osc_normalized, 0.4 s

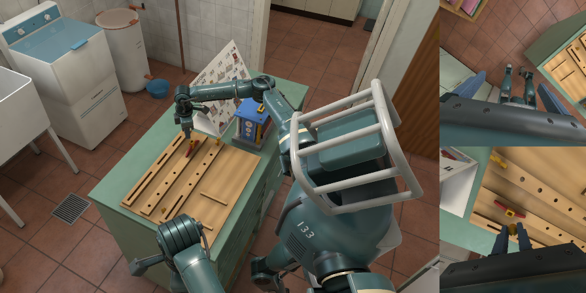R 426 -552 137, 0 0 -100, -19 98 0, 19. L 391 145 400, 0 0 -100, 0 -100 0, 110. Base. Camera 331 391 1108, -3 -66 -75, -100 5 -1

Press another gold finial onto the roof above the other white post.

[-0.464, -0.163, 0.218, -0.001, 0.002, 0.468, 0.85, 0.000, 0.000, 0.000, 0.000, 0.000, 0.000, -1.00, 0.000, 0.000, 0.000]
